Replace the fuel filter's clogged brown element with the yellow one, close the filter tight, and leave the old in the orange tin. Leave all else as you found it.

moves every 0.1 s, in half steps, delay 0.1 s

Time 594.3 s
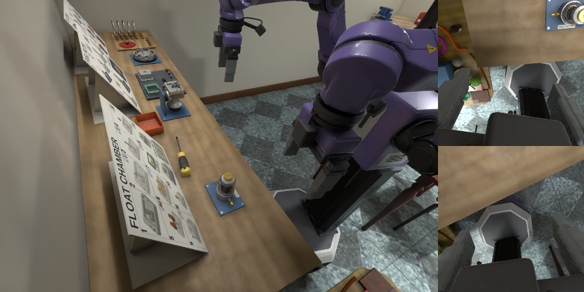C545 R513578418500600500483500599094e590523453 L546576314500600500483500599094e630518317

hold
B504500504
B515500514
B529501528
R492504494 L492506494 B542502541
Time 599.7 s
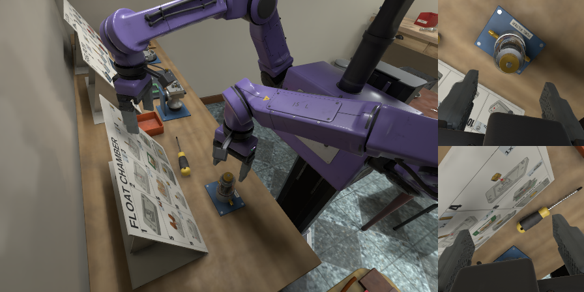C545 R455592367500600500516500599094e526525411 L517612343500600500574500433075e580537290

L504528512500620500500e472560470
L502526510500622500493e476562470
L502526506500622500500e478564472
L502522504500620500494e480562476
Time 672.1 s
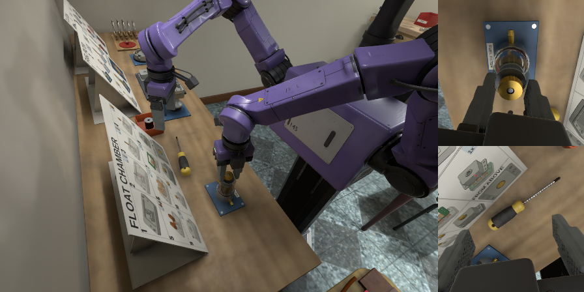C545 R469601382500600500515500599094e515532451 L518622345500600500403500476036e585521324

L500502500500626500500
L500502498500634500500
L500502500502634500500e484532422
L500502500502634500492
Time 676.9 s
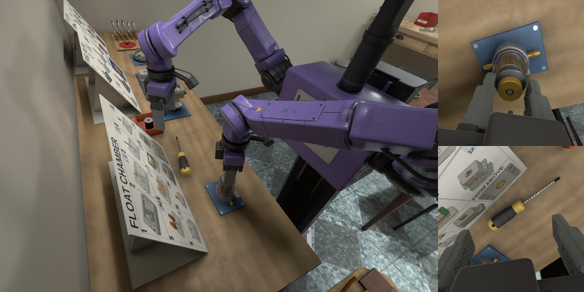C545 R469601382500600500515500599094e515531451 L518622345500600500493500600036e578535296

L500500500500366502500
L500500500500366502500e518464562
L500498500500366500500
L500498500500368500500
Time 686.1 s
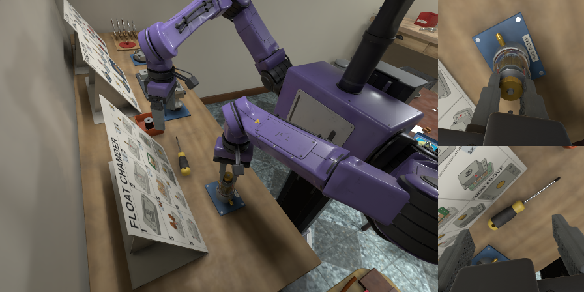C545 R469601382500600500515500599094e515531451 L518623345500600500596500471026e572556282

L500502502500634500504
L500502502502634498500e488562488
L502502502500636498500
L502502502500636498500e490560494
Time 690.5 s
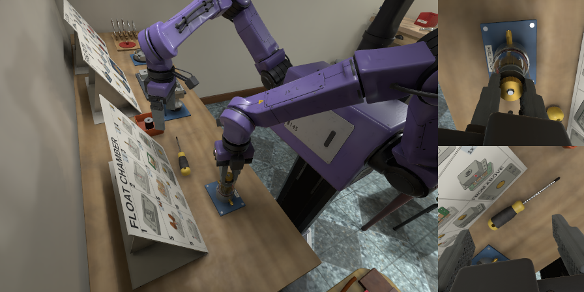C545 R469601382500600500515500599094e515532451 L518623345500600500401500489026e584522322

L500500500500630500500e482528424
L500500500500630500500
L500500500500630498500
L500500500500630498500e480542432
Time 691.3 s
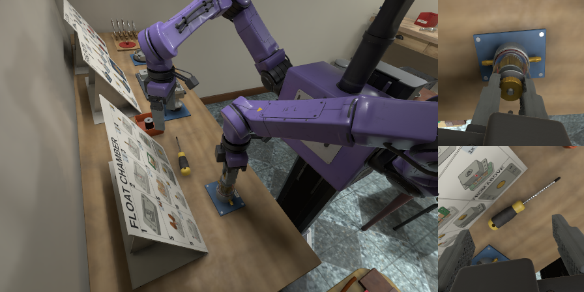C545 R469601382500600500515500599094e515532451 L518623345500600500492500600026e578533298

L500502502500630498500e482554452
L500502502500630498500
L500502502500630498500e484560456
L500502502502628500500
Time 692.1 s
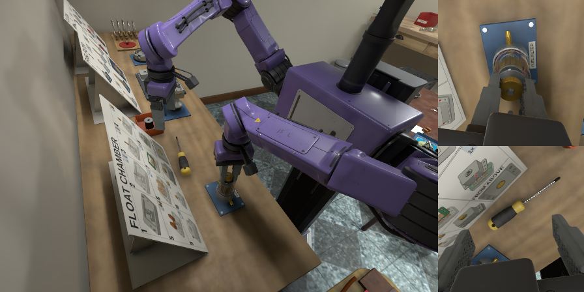C545 R469601382500600500515500599094e515532451 L518623345500600500600500505026e573552283

L500502502500626500500e488558482
L500502502500610498500
L500502502500588498500
L500502502500562500500
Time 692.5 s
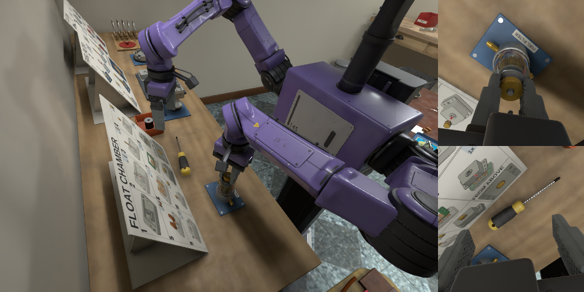C545 R469601382500600500515500599094e515532451 L518623345500600500577500437026e571562280

L500502502500540500500e496520496
L500502502500530500500
L500502502500526500500
L500502502500524500500
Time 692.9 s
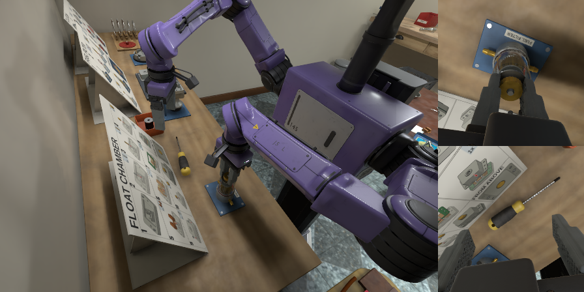C545 R469601382500600500515500599094e515532451 L518623345500600500559500419026e570565279

L500502502500524500500
L500502502500524500500
L500502502500526500500e496518498
L500502502500526500500
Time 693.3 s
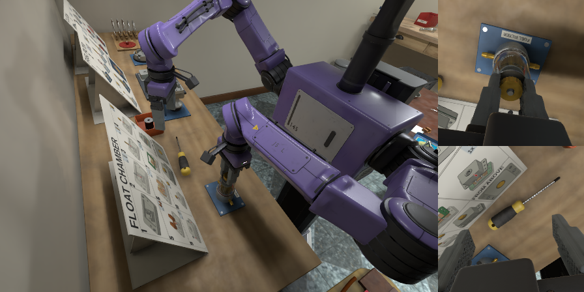C545 R469601382500600500515500599094e515532451 L518623345500600500547500412026e570567279

L500502502500526500500
L502502502500526500500
L500500500500494500500
hold
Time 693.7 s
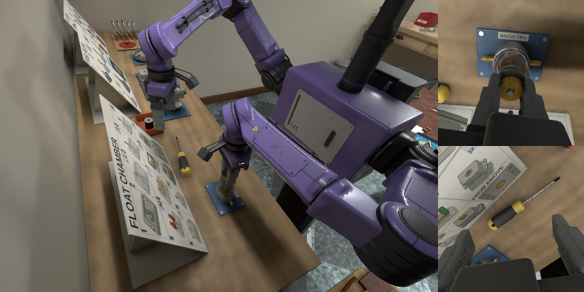C545 R469601382500600500515500599094e515531451 L518623345500600500534500406026e570569279

L500500500500486500500
hold
hold
L500500500500498500518
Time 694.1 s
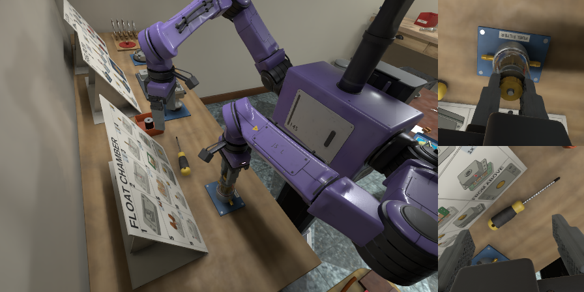C545 R469601382500600500516500599094e515531451 L518623345500600500539500408026e570568279

hold
hold
hold
L500492500500500500504
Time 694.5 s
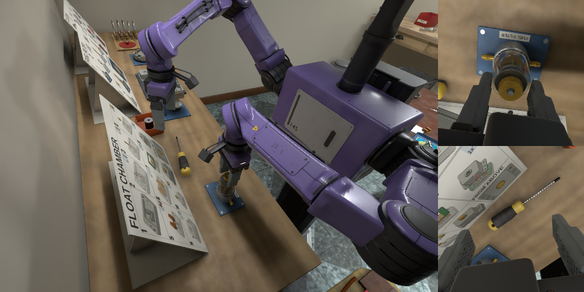C545 R469601382500600500515500599094e515531451 L518623345500600500540500408044e570568279

L500472500
L498446500500500500521e504476504
L494420498
L488404494500500500521
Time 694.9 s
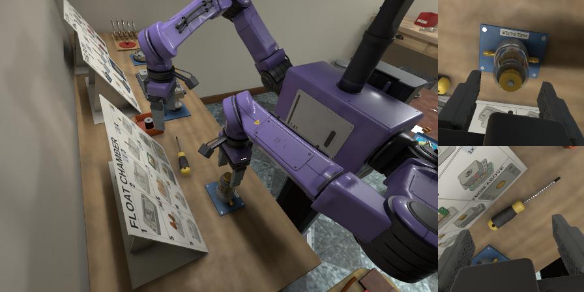C545 R469601382500600500515500599094e515531451 L517617345500600500540500408069e570566279

L480406492
L476418490500500498504
L476438490e498472518
L482456492e496484514
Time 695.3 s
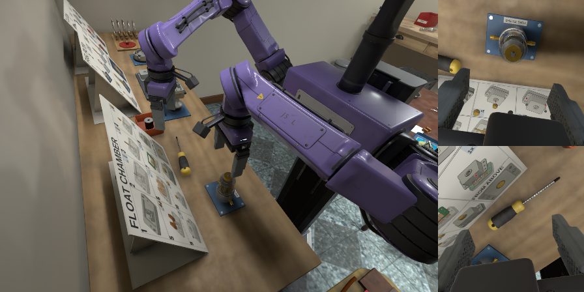C545 R469601382500600500515500599094e515531451 L514601343500600500540500408094e571557282

L490476496
L496490498
hold
hold
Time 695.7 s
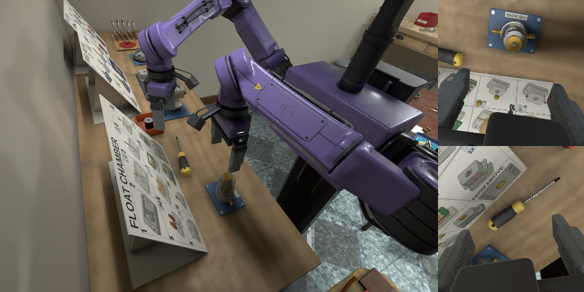C545 R469601382500600500515500599094e515531451 L512597343500600500540500408094e571555284

hold
hold
hold
hold
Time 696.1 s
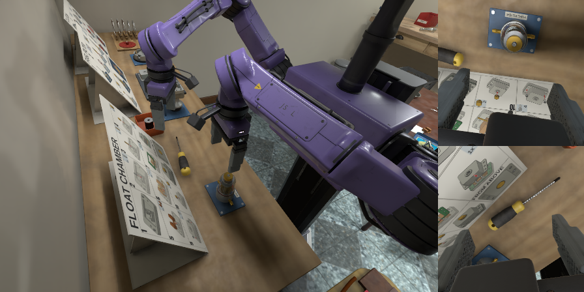C545 R469601382500600500515500599094e515531451 L512597343500600500540500408094e571555284

hold
hold
hold
hold
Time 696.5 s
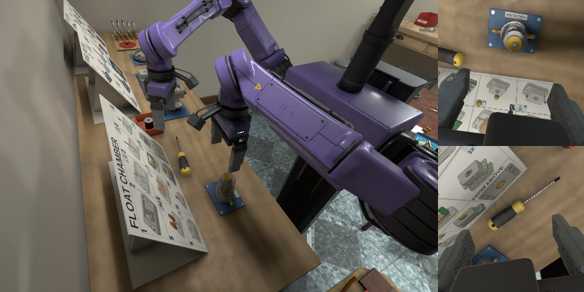C545 R469601382500600500515500599094e515531451 L512597343500600500540500408094e571555284

done
